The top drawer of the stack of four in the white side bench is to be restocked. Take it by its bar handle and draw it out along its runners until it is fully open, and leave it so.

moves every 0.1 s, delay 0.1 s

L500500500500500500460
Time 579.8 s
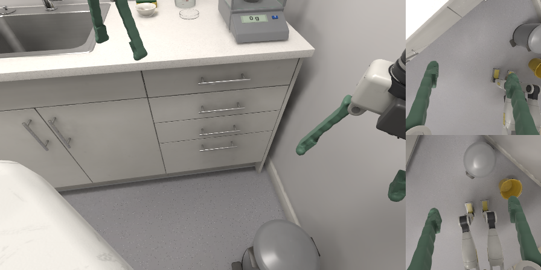C549 R558574298500600500581500441124e596474238 L451562374500600500581500441124e396472326

L504504503501502498460
L510509508502505495460e496504502
L517517514503509491500
L523524518505513487460
L526530519508516483460
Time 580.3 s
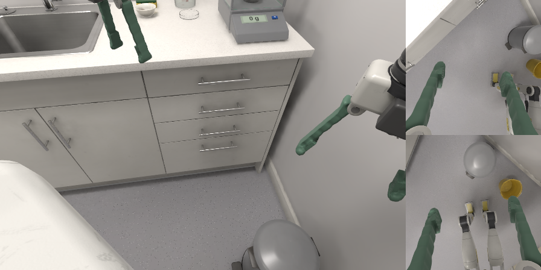C549 R558574298500600500581500441124e596475238 L456567379509600503574495433095e395474327

L527533518510517481460
L525534514512516480461
L523535510514514480500
L521535506516513480500
L520533503518511481500
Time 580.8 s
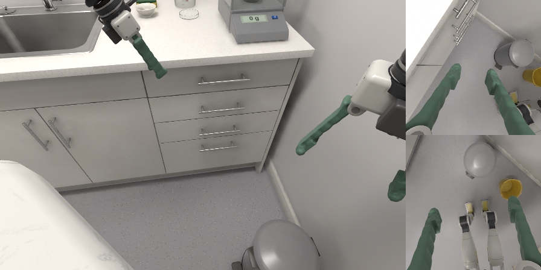C549 R558574298500600500581500441124e596475238 L469584386543589515550490414045e378496332

L517530500519509484500
L514526499519506487500
L513523498518505489500
L515523498520504490500e482579479
L516525500524503492500e487575475
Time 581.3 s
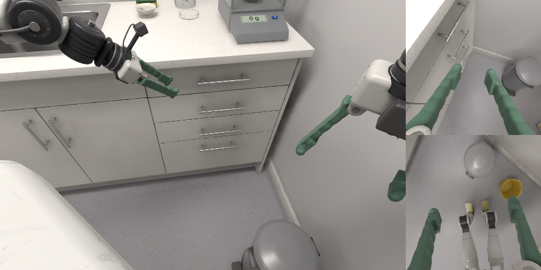C549 R558574298500600500581500441124e596475238 L476598386564570531537507407045e361534326

L515523502525501495500e494565476
L516519504525500497500e501561478
L517516507524499499500
L518514509523499501500
L518510512522499503500
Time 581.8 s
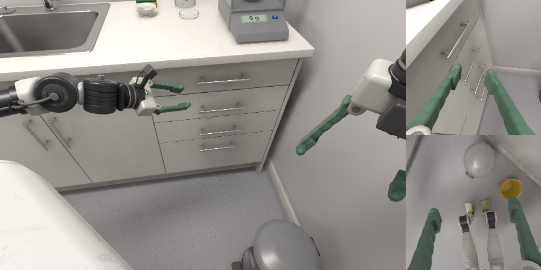C549 R558574298500600500581500441124e596474238 L486609388570544557536547419045e360568315

L519510513521499505500
L521508516522499507500
L523507519522499509500
L525506523523499511500
L528505527523500512500
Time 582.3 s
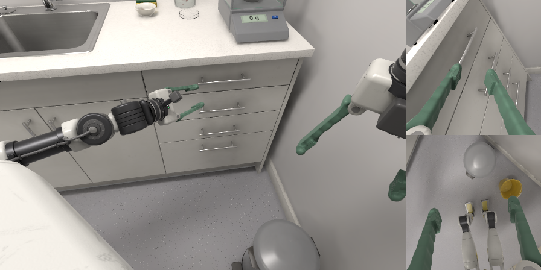C549 R558574298500600500581500441124e596474237 L497614397565527571529578444045e374595308

L529503527522500513500
L527502526519500513500
L523501523515500512500
L518500520512500510500
L513500514509500507500
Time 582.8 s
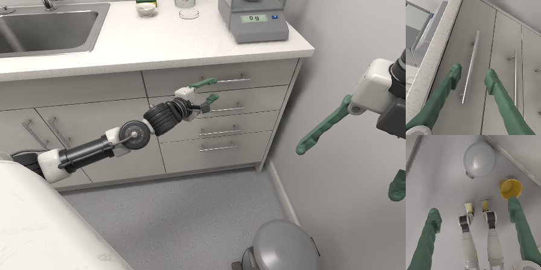C549 R558574298500600500581500441124e596474237 L511615410560515578509596474045e395608312

L509500510506500505500
L505500505
L501500502501500501500
hold
hold
L510504516500500500492
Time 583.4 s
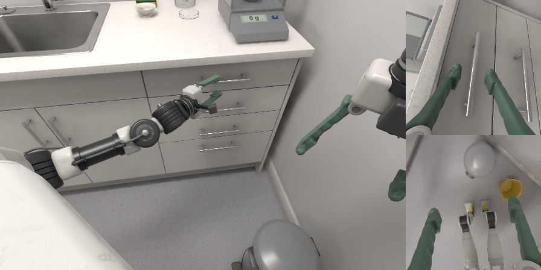C549 R558574298500600500581500441124e596474237 L514616414560513579503598482045e401609315

L520507530500499500485
L523507532
L518506525500500500481
L512503516
L507501509499500500477
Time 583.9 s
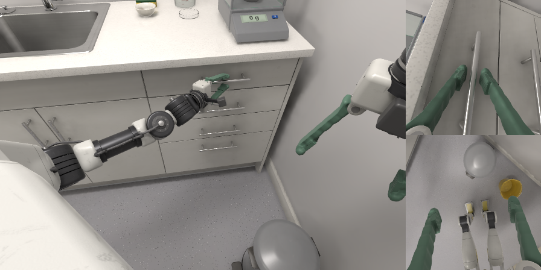C549 R558574298500600500581500441124e596474237 L522618426559512580503598482023e413609320

L503501505
L502500503
hold
hold
L502500494
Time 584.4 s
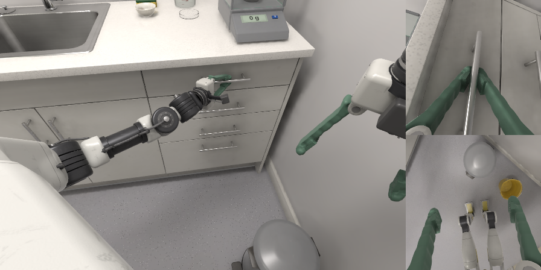C549 R558574298500600500581500441124e596474237 L524619429559513580503598482004e416609322

L502500488
L504500478
L505500466
L508500451e488509483
L508500447
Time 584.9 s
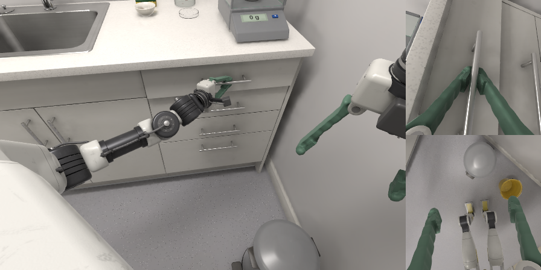C549 R558574298500600500581500441124e596474237 L524619423558513580503598482004e415611318

L508500450
L507500452
L508500449
L508500448
L508500448
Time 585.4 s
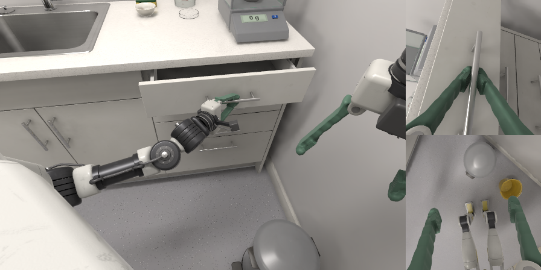C549 R558574298500600500581500441124e596474237 L529619397559513580503598482004e412617307

L508500449
L508500449
L508500449
L508500449
L508500448
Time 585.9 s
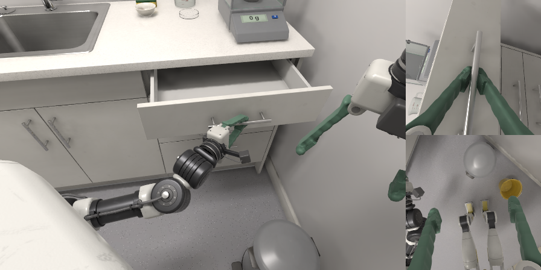C549 R558574298500600500581500441124e596474237 L533619370559513580503598482003e415625291

L508500448
L508500448e510508463
L507500449
L507500449
L507500449
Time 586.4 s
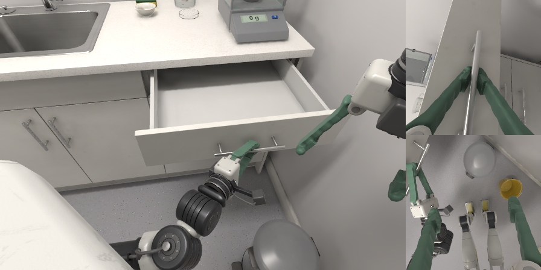C549 R558574298500600500581500441124e596474237 L537619344559513580503598482003e421630271

L507500450
L506500455
L505500462
L504500469
L504500475e503498485
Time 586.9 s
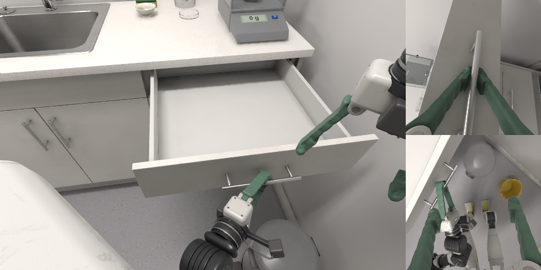C549 R558574298500600500581500441124e596474237 L541619320559513580503598482003e425630251

L503500481
L502500485
L501500490
L501500492
hold
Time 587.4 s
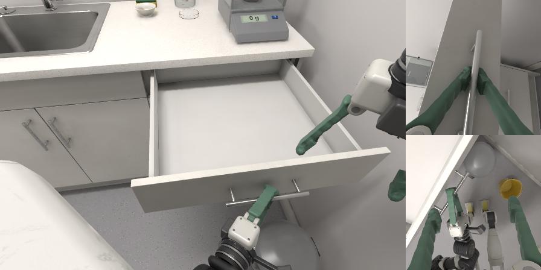C549 R558574298500600500581500441124e596474237 L542619311558513580503598482003e427629245

hold
hold
L501500494500501500520
L501500495500501500522
L500499493
L499499492500501500521
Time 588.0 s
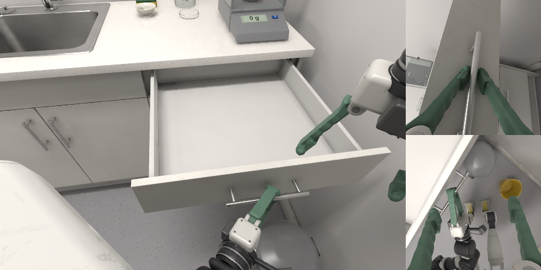C549 R558574298500600500581500441124e596474237 L542619310559513580503598482017e427629244

L498499490
L496498487500500500520
L494496479
L493494473500500500539
L494496476
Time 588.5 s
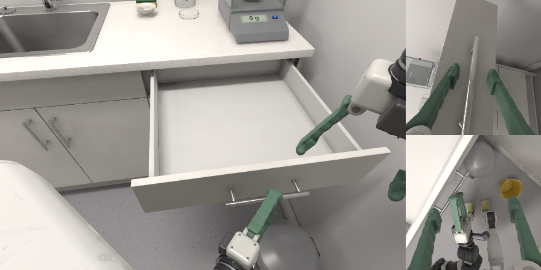C549 R558574298500600500581500441124e596474238 L540618302559514579502598481056e425628239

L496497484500500500527
L498498490
L499499494
L500500497
L500500499
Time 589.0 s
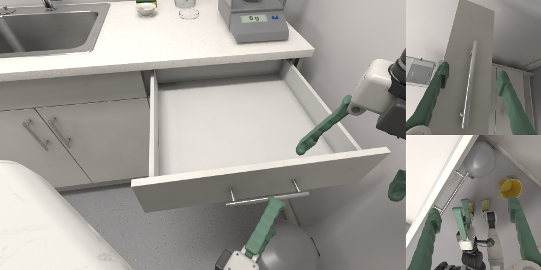C549 R558574298500600500581500441124e596474238 L539616295559514579502598481089e423626233

hold
hold
hold
hold
hold
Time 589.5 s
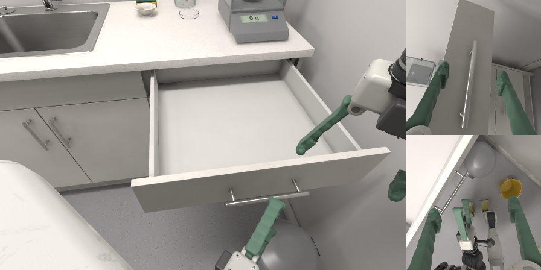C549 R558574298500600500581500441124e596474238 L539616295559514579502598481089e423626233

hold
hold
hold
hold
hold
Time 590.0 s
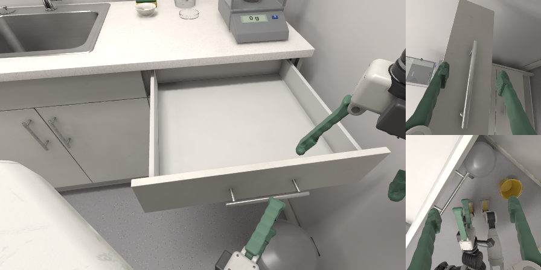C549 R558574298500600500581500441124e596474237 L539616295559514579502598481089e423626233

done
